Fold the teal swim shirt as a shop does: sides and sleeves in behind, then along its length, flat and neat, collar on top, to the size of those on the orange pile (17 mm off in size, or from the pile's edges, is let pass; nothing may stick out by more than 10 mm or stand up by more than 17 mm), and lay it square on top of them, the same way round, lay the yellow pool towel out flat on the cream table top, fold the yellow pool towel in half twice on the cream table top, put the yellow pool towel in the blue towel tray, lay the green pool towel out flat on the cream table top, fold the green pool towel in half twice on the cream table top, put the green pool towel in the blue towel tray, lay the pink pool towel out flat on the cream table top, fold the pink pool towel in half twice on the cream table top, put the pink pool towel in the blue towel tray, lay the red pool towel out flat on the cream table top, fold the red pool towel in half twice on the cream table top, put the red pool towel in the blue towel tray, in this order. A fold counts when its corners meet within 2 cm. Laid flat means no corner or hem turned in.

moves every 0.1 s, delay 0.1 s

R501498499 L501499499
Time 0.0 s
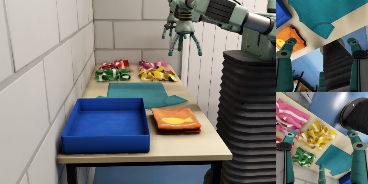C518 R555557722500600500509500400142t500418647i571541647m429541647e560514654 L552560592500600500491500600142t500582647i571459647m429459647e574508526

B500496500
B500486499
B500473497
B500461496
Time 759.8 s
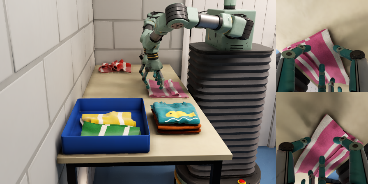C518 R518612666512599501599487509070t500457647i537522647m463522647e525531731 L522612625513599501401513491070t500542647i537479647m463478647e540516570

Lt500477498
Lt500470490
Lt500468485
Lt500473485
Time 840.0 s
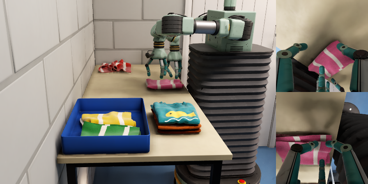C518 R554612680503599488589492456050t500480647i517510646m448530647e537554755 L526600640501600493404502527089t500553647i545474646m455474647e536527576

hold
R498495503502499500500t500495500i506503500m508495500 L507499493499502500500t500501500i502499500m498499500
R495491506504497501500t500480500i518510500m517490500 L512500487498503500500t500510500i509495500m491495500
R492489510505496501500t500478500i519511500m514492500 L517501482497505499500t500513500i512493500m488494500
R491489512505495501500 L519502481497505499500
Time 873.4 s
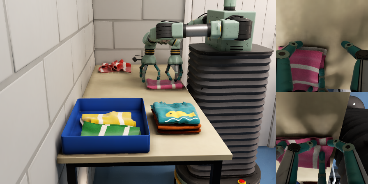C518 R555618679501598481588490454034t500475647i522513647m479513646e541561758 L512617679495600499440497580116t500566647i557467646m443467647e532538614

L501508499
L501507499
L501506499
hold
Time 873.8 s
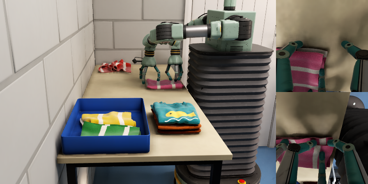C518 R555618679501598481588490454034t500475647i522513647m479513646e541561758 L512619679495600499440498580116t500566647i557467646m443467647e532539614

L502502499
Lm500501500
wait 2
R501499497
R502498495
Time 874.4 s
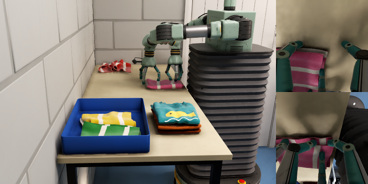C518 R555618679501598481588490454034t500475647i522513647m479513646e541561758 L512620679496600499440498580116t500566647i557467646m443467646e532540614

R502497493 L501500499
R501496492
R501495492
R501494492
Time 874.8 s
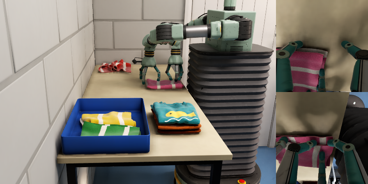C518 R555617677501598481588490454034t500475647i522513647m479513646e540561756 L512619679496600499440498580116t500566647i557467646m443467646e532540614

R501494492
R501494492
R501495492
R501496492 L501500500m500500501
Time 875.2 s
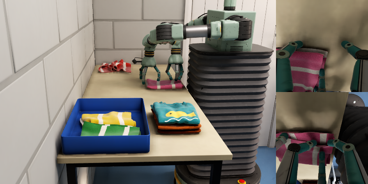C518 R555616675501598481588491454034t500475647i522513647m479513646e538560754 L512619679496600499440498580116t500566647i557467646m443467646e532540614

hold
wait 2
R502498499 L502500499
hold
hold
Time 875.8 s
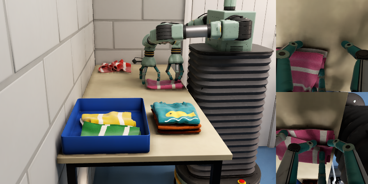C518 R555615674501598481588490454034t500475647i522513647m478513646e537560752 L512619679496600499440498580116t500566647i557467646m443467647e532540614

R501499499
hold
R501500499502500500500
R501501498506500500500
R501501496510500501500 Lm499500500
R501501495512500501500 L501500499
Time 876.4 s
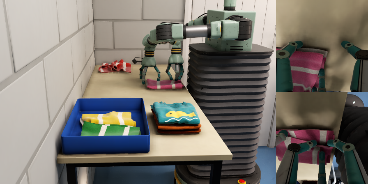C518 R555615673501599484588492454034t500475647i522513647m478513646e536560750 L512619679495600499440498580116t500566647i557467646m443467647e532540614

R501501495513500501500
R501502496513500501500
R501501497510500500500m499500500
hold
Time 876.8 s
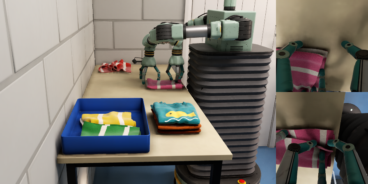C518 R555616673500600498588499453034t500475647i522513647m478512646e531557740 L512619679495600499440498580116t500566647i557467646m443467647e532540614

R502500499503500500500m499501501
hold
hold
R501499499
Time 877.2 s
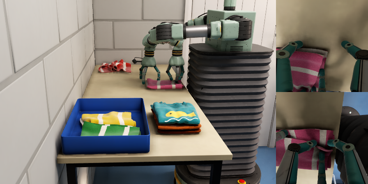C518 R555616672500600501588501453035t500475647i522513647m478512647e529556736 L512619679495600499440498580116t500566647i557467646m443467647e532540614

Rt500501500i499500500m501501500
Rt500505500i495497500m505498500
R501499498
R501500497t500505500m505498500
R501500496t500505500i495497500m505498500
R501500496t500505500i495497500m504498500
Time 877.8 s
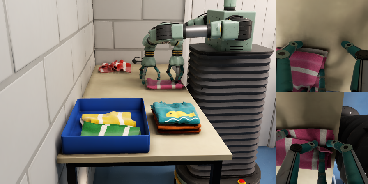C518 R555616672500600501588501453025t500480646i518510647m482510646e529556735 L512619679495600499440498580116t500566647i557467646m443467647e532540614

Rt500505500m504498500
R502499497t500505500i495497500m504498501
R502499496t500505500i495497500
Rt500505500i495497500m504498501
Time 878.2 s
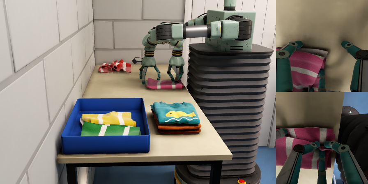C518 R555617671500600502588501453014t500485647i513507647m488507646e529557735 L512619679495600499440498580116t500566647i557467646m443467647e532540614

R501499496t500506500i495497500m504497500
R501499497t500506500i495497500m505497500
Rt500507499i494497499m505497499
Rt500503499i493496499m506496499
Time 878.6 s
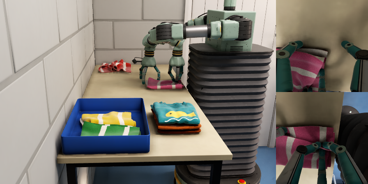C518 R556616670500600502588501453006t500488648i509505648m491506648e529557733 L512619679495600499440498580116t500566647i557467646m443467647e532540614

Rt500503498i492496498m503498498
Rt500508496i492496495m507495496
Rt500514494i487493491m513493492
Rt500517492i483491488m518490489
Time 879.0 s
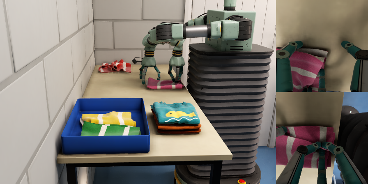C518 R556616670500600502588501453004t500489648i507503649m491505648e529557733 L512619679495600499440498580116t500566647i557467646m443467647e532540614

hold
Lm500500501
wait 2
R501500500
R501500503 Lm500500499
R501499505
R501499507
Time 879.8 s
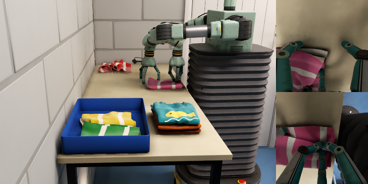C518 R555617671500600501588501453002t500491648i507503648m492505648e529557734 L512619679495600499440498580116t500566647i557467646m443467647e532540614

R500499508
R500499508
R500499508
R500499508 Lm500500501
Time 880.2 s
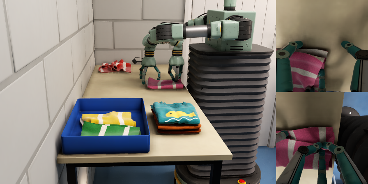C518 R555616673500600501588501453002t500491648i507503648m492506648e530556736 L512619679495600499440498580116t500566647i557467646m443467646e532540614

R500499508
R500499508
R500499508
R500499507
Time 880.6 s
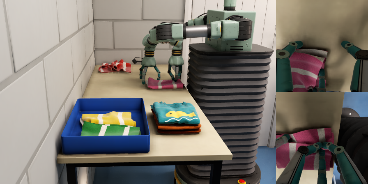C518 R555616676500600501588501453002t500491648i507503648m492506648e530556740 L512619679495600499440498580116t500566647i557467646m443467647e532540614

R500499507
R500499508
hold
R501499504
